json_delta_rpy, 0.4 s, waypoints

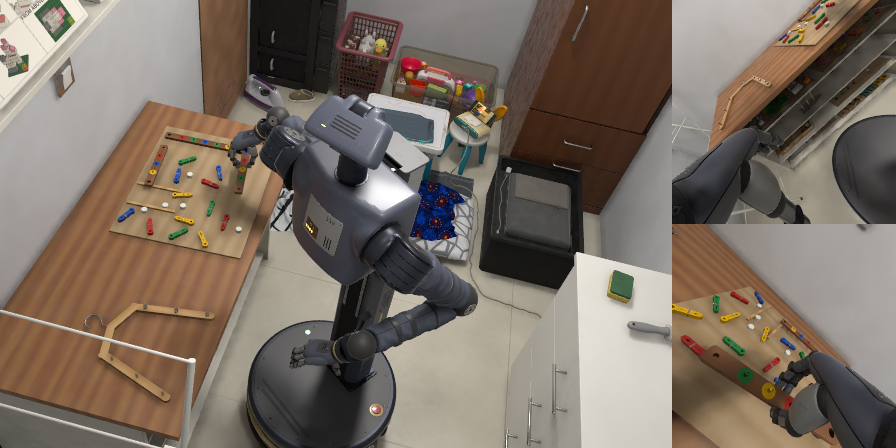R -26 -549 116, 0 0 -100, 74 -68 0, 21, tips 15 27 124, 23 63 125, 6 63 125, -10 43 56, -22 42 51. L 199 137 35, 0 0 -100, -50 86 0, 96, tips 15 12 123, 21 -106 124, 4 -106 125, -13 -107 122, -28 -104 102. Base. Camera 870 747 1622, -49 -46 -74, -77 63 11

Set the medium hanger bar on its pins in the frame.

{"right": {"position": {"x": 137.9, "y": 41.8, "z": -8.4}, "rotation": {"roll": 0.2, "pitch": -0.4, "yaw": -2.7}, "grip": 0.06, "thumb": {"thumb_x": 1.2, "thumb_y": 14.7, "thumb_z": -3.9}, "index": {"index_x": -0.5, "index_y": -6.3, "index_z": -2.0}, "middle": {"middle_x": -0.4, "middle_y": -7.5, "middle_z": -3.0}, "ring": {"ring_x": -0.1, "ring_y": 0.2, "ring_z": -0.1}, "little": {"little_x": 0.7, "little_y": -0.9, "little_z": 0.7}}, "left": {"position": {"x": 0.1, "y": 0.1, "z": 0.0}}, "base": {"forward": -0.3, "left": 0.0, "turn_left": 0.0}}
